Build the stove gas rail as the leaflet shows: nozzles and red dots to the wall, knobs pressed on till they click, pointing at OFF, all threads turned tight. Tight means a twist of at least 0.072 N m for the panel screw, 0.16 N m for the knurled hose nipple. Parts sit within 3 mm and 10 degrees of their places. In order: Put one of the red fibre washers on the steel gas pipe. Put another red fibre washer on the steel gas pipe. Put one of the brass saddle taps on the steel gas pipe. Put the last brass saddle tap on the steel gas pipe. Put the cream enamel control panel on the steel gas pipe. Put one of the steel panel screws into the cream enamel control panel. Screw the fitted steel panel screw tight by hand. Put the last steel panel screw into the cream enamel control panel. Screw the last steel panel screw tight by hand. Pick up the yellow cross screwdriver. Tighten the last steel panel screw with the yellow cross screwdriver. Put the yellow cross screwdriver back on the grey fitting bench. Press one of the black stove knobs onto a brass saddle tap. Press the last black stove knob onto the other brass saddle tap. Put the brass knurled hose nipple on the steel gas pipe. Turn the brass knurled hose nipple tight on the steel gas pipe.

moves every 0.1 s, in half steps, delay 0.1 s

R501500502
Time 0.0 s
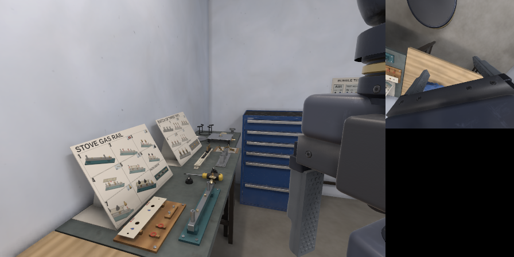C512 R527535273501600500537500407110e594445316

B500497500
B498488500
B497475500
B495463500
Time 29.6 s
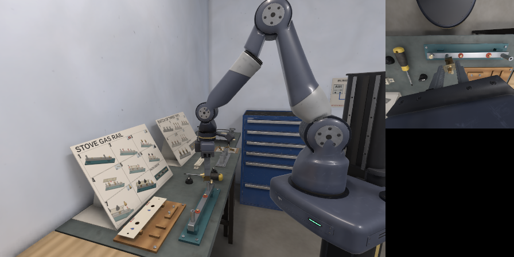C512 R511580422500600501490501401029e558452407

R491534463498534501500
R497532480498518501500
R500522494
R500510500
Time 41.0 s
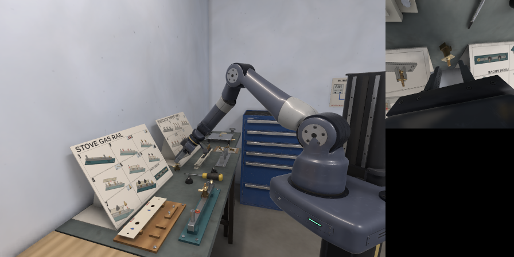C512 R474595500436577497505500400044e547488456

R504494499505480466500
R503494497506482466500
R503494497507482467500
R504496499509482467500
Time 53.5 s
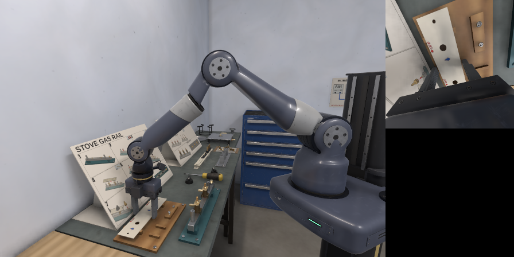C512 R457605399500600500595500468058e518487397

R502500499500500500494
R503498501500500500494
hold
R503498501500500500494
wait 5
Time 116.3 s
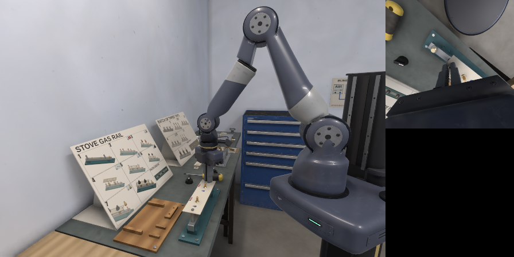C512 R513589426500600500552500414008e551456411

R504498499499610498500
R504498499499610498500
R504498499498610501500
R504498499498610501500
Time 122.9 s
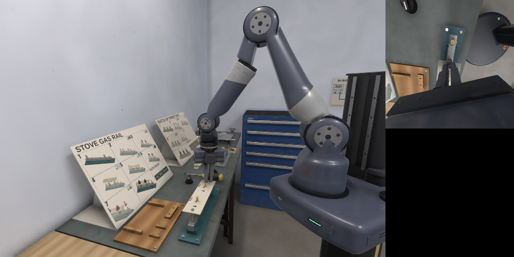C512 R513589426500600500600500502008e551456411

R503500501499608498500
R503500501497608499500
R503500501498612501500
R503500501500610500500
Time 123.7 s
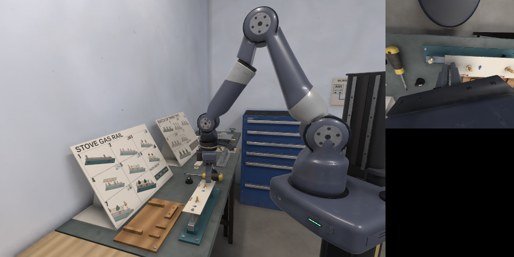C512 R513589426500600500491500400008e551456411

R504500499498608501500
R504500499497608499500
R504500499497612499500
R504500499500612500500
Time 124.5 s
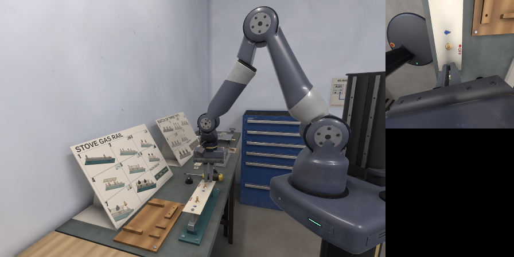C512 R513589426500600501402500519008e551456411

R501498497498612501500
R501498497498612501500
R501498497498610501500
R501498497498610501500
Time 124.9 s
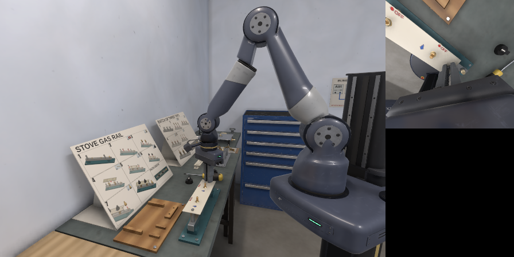C512 R513589426500600500448500585008e551456411

R501498497498604501510
R500498500498564501508
R500498500
hold
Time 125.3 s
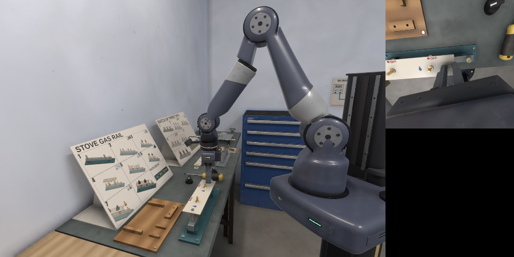C512 R513589426500600500515500599016e551456411

R502500499500500500500
hold
hold
R500500500500452500500
R500500500502406499500
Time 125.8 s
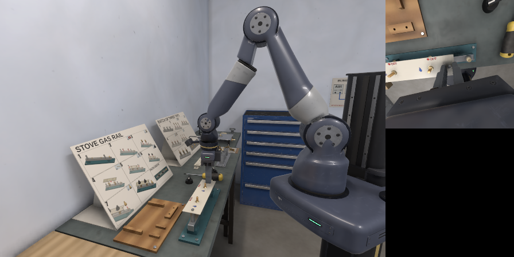C512 R513589426500600500512500599016e551456411

R500500500502390499500
R500498500500392500500
R500498500500392500500
R502500499500388500500
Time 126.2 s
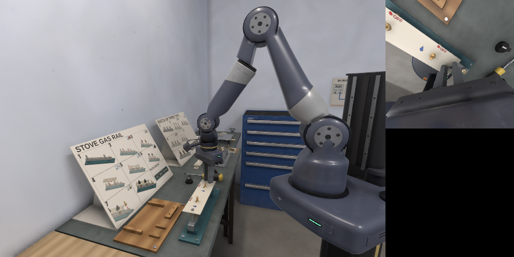C512 R513589426500600500436500576016e551456411

R502500499500388500500
R500500500500390500500
R500498500500390500500
R502498499500390500500
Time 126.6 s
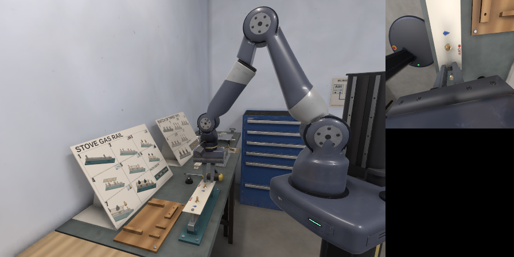C512 R513589426500600500400500503016e551456411

R502500499500388500500
R500500500500392500500
R500500500503392501500
R501500502503388501500
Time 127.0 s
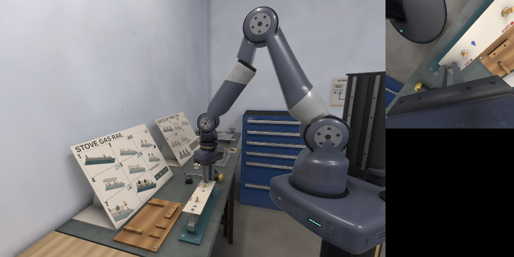C512 R513589426500600500431500428016e551456411

R500498500500388500500
R500498500500388500500
R502500499502390499500
R503500501502390499500
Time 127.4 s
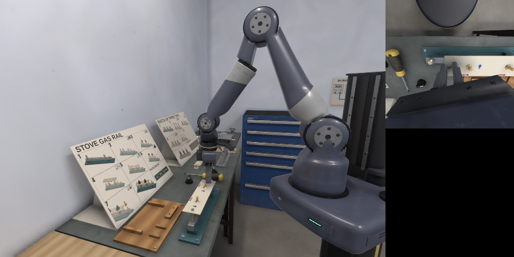C512 R513589426500600500508500400016e551456411

R500500500500390500500
R500500500500390500500
R502500499502390499500
R502498499502390499500
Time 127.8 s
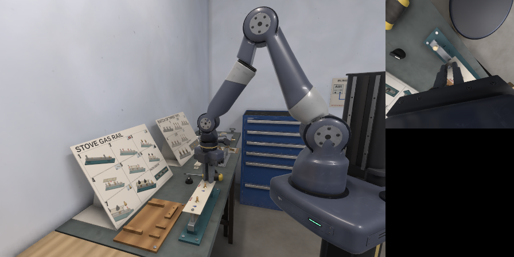C512 R513589426500600500579500439016e551456411

R500498500500388500500
R500500500500390500500
R500500500500390500500
R500498500500390500500
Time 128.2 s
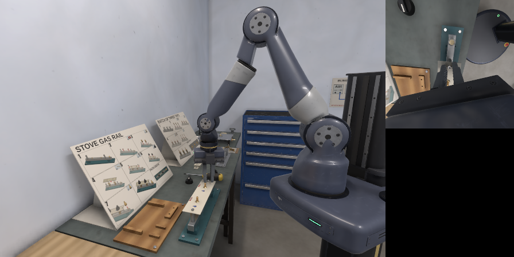C512 R513589426500600500598500518016e551456411

R501498502501390502500
R503500501501398502500
R502500499500436500500
R500500500500478500500
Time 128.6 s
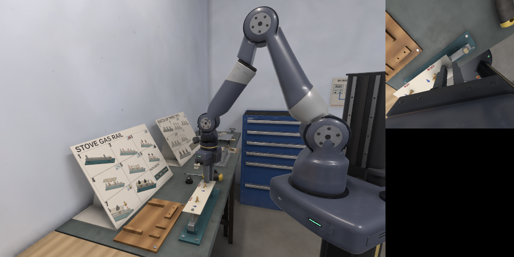C512 R513589426500600500558500581016e551456412

hold
R502500499500500500484
hold
hold
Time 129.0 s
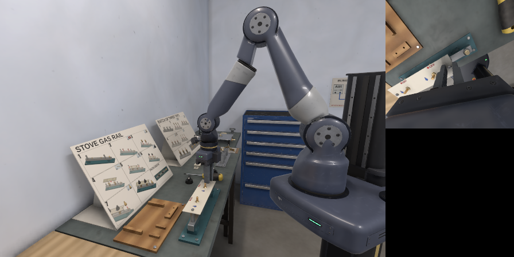C512 R513589426500600499554500584012e551456412

R500498500
R500498500500508500500
R500498500500548500500
R500498500500588500500
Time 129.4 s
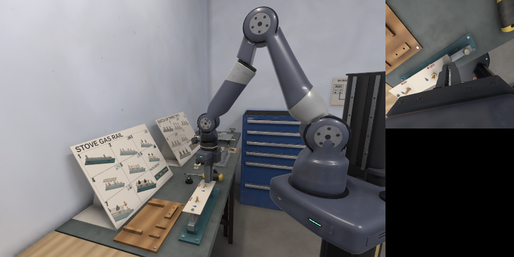C512 R513589426500600499561500580008e551456412

R500498500500606500500
R500498500500610500500
R500498500500612500500
R503498501500610500500
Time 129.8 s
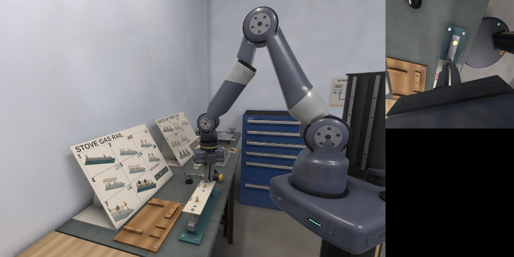C512 R513589426500600500599500512008e551456411

R503498501500610500500
R503498501500610500500
R503498501498608501500
R503498501498608501500
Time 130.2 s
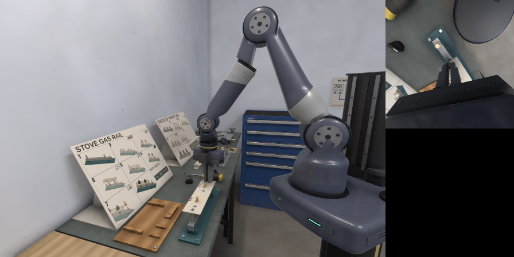C512 R513589426500600500575500434008e551456411

R503498501500610500500
R504498499500610500500
R504498499500610500500
R504498499498612501500
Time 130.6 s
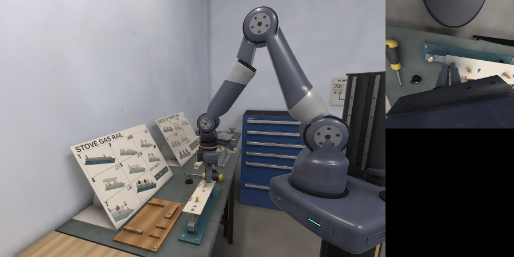C512 R513589426500600500502500400008e551456411

R504498499498612501500
R504498499497610499500
R504498499497608499500
R504498499498610501500
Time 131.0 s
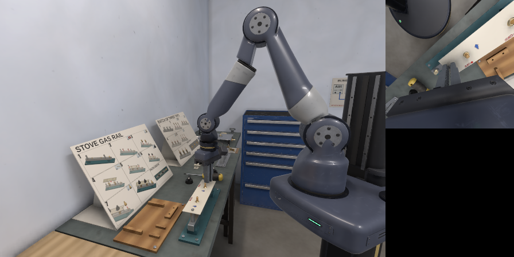C512 R513589426500600500427500432008e551456411

R504498499500610500500
R503498497498610501500
R501498497498612501500
R501498497498608501500
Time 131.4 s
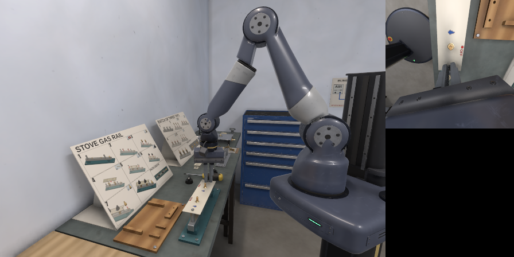C512 R513589426500600500400500509008e551456411

R501498497498610501500
R501498497498610501500
R501498497498612501500
R501498497500610500500
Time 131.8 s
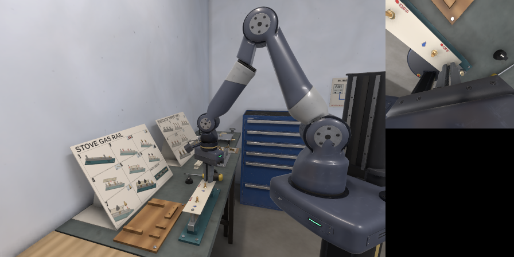C512 R513589426500600500439500579008e551456412

R501498497500612500500
R499498498499602503510
R499498498499564503508
R500498500500522500500
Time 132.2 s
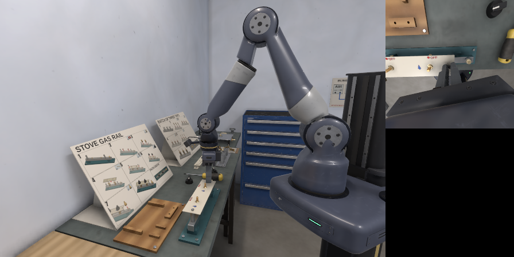C512 R513589426500600500512500599013e551456411

hold
hold
hold
R502500499500456500500
R502500499500412500500
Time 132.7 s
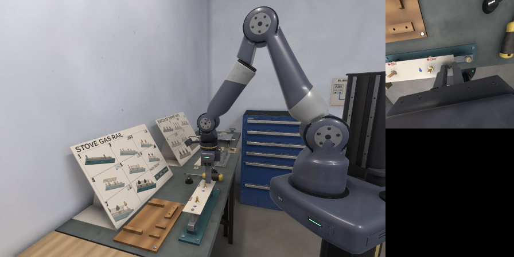C512 R513589426500600500516500599016e551456411

R500500500500396500500
R500500500500392500500
R502498499500392500500
R502498499500396500500
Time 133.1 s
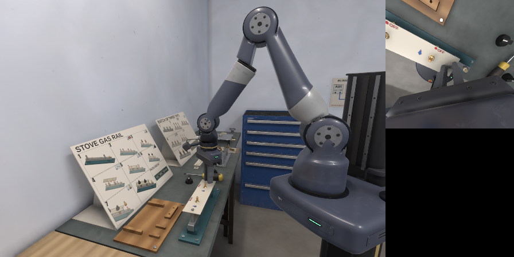C512 R513589426500600500446500584016e551456411

R500500500500396500500
R500500500501396502500
R500500500501394502500
R502500499502396499500
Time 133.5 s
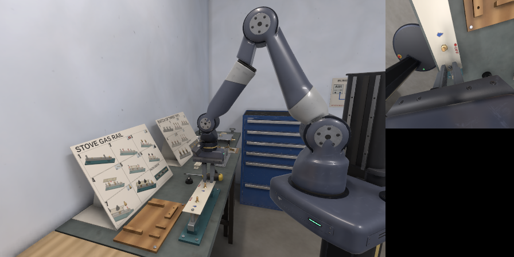C512 R513589426500600500402500519016e551456411

R500500500502394499500
R500500500500394500500
R501500502500396500500
R503500501502394499500
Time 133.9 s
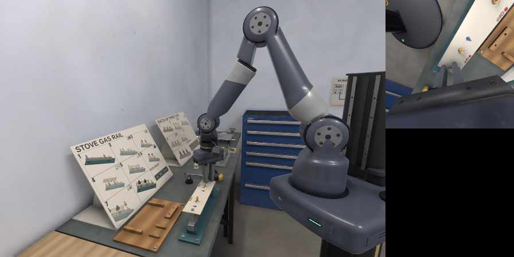C512 R513589426500600500418500443016e551456411

R500500500502394499500
R500500500500394500500
R500500500500394500500
R503500501500394500500
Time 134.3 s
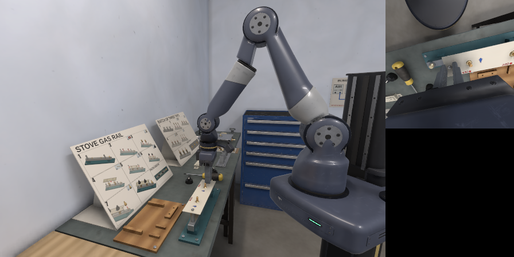C512 R513589426500600500484500401016e551456411

R500500500500394500500
R500500500502396499500
R500500500503396501500
R502500499501396502500
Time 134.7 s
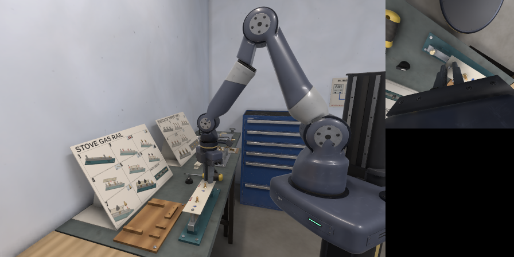C512 R513589426500600500560500420016e551456411

R503500501500394500500
R501500502502394499500
R500500500502394499500
R500500500500392500500
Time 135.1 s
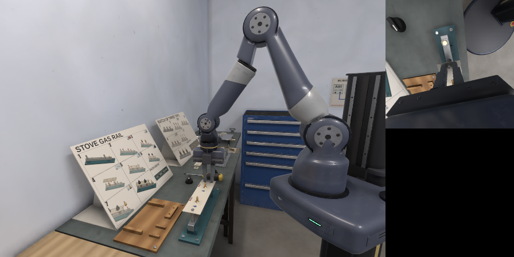C512 R513589426500600500599500487016e551456411

R500500500500396500500
R501500502500404500500
R502500499501438502500
R500500500501478502500
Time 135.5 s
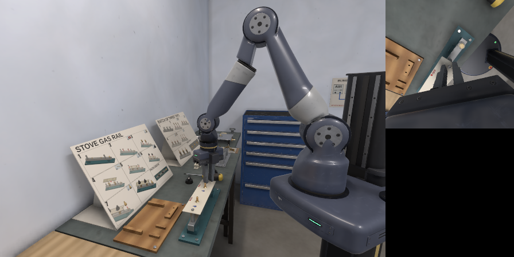C512 R513589426500600500579500561016e551456411

R500500500500496500484
hold
hold
hold
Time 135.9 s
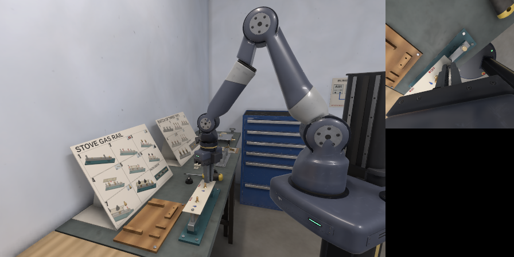C512 R513589426500600500573500568008e551456411

R500500500500524500500
R500500500500568500500
R500500500500596500500
R502500499500602500500
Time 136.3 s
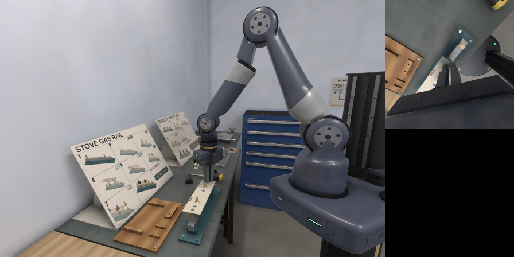C512 R513589426500600500587500549008e551456411

R502500499500606500500
R502500499500608500500
R502500499498606501500
R502500499498606501500
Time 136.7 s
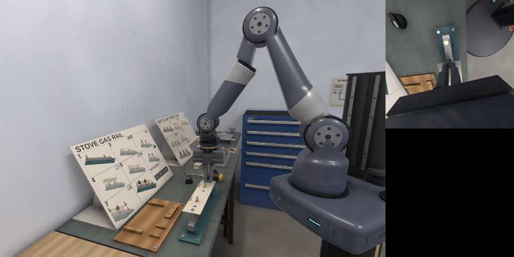C512 R513589426500600500596500472008e551456411

R502500499500604500500
R502500499500606500500
R502500499500606500500
R502500499498606501500
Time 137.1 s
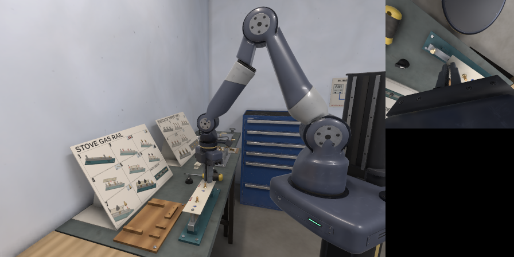C512 R513589426500600500547500412008e551456411

R502500499499606503500
R504500499500606500500
R502500499499606498500
R502500499498608501500
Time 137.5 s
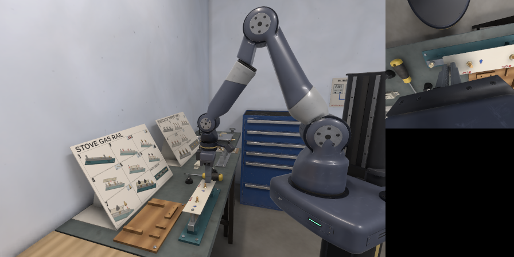C512 R513589426500600500470500405008e551456411

R500500500498608501500
R502500499500608500500
R502500499500608500500
R502500499498604501500
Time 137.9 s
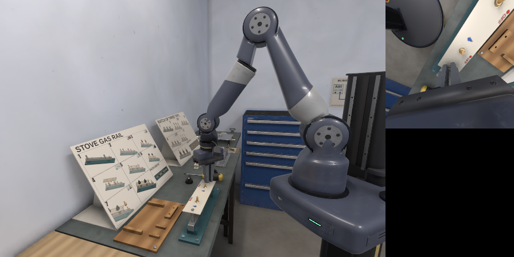C512 R513589426500600500410500457008e551456411

R501500502498606501500
R503500501500608500500
R502500499500608500500
R502500499500608500500
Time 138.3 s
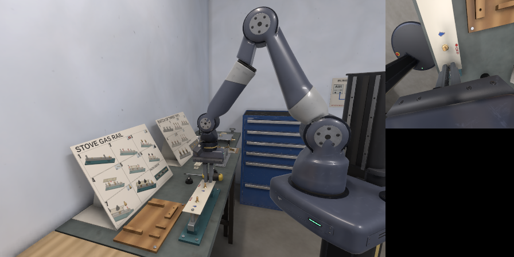C512 R513589426500600500406500534008e551456412

R502500499500606500500
R502500499500606500500
R502500499498604501500
R502500499498606501500
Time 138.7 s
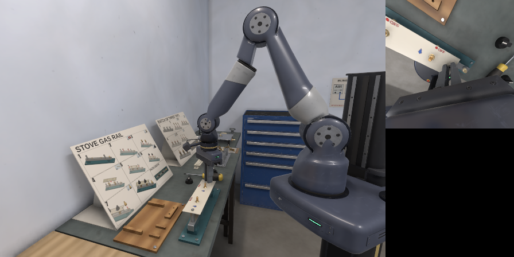C512 R513589426500600500460500592008e551456411

R502500499500584500510
R500500500500538500508
hold
R500500500
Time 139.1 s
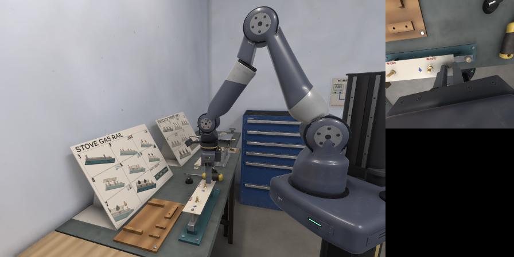C512 R513589426500600500516500599016e551456411

R500500500500500500500
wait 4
R499502498
hold
hold
R500502500
hold
hold
R500496500
R500488500
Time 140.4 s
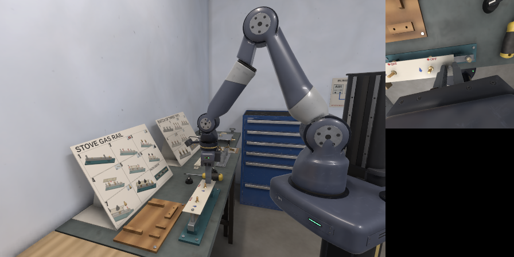C512 R513589426500600500516500599016e551456411

R501478502500498500500
R502474506500496500531
R507482514501486502500
R512492526501474502500
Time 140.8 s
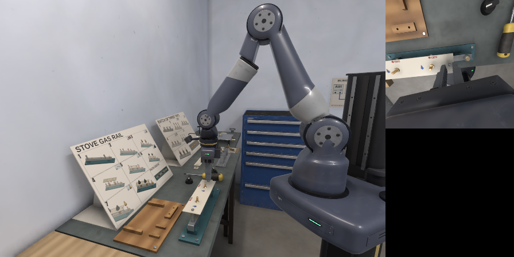C512 R513585426500600500514500599018e554454410

R515496541500466506500
R518498555499466515500
R524500566498472522500
R525500572496480529500
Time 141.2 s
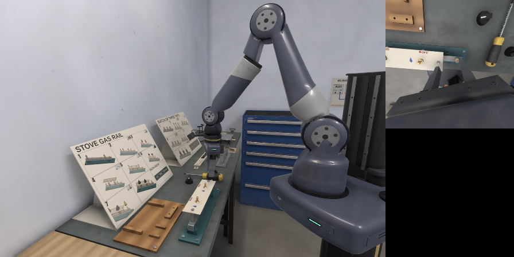C512 R516584435494600499492501600047e558453415

R523502573496492536500
R522504571495504538500
R521506569496510540500
R519508568497514539500
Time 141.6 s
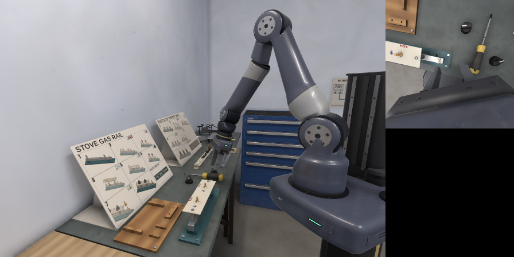C512 R521585450469595494485501599047e566454426

R515512563498516541500
R511516553498518546500
R506518545500520547500
R502518533503522548500
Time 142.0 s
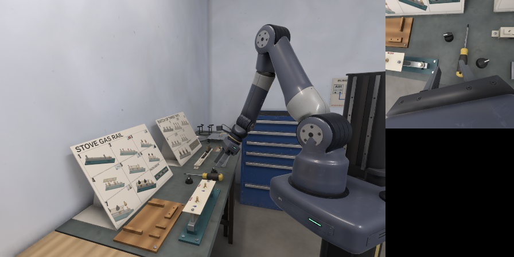C512 R525587464440580497497502600047e572460442

R497520520505522547500
R495520510507522547500
R494518507508522544500
R496518506510520545500
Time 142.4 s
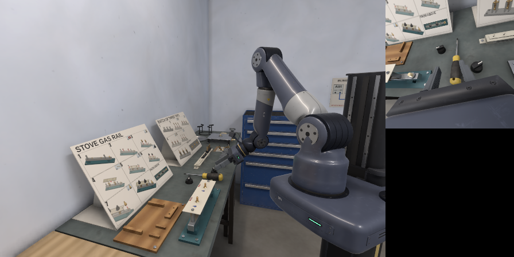C512 R524592469417554511514501599047e574475461

R496516506512518545500
R498512505511518541500
R499508503509516535500
R500506500509512529500
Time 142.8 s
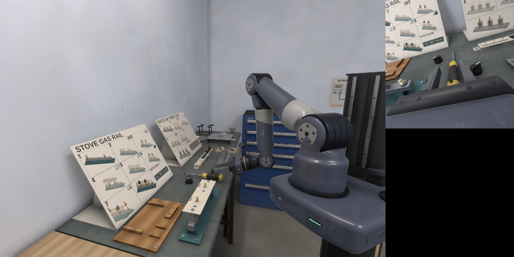C512 R524595471407524528529500596047e572500476

R499504498508508521500
R499502498505504513500
R500502500503502508500
R500500500
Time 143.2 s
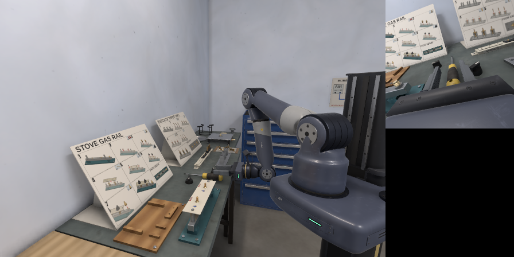C512 R524596471407507535535500594047e570513479

hold
hold
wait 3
R499498496
hold
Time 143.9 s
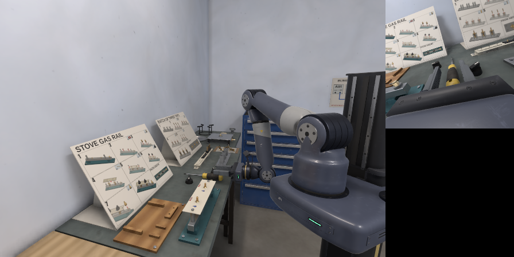C512 R524596471407506535535500594047e570514479

hold
hold
R499504498
R499512498
R499520498501502502500
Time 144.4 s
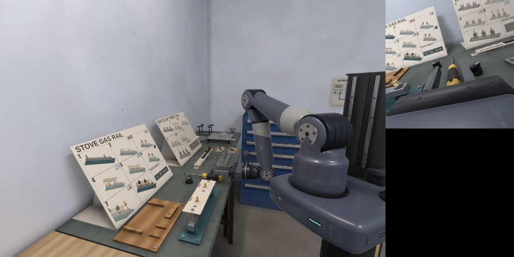C512 R523597471407506535535500594047e569514479

R499524498
R499528498
R501528497
R499522498
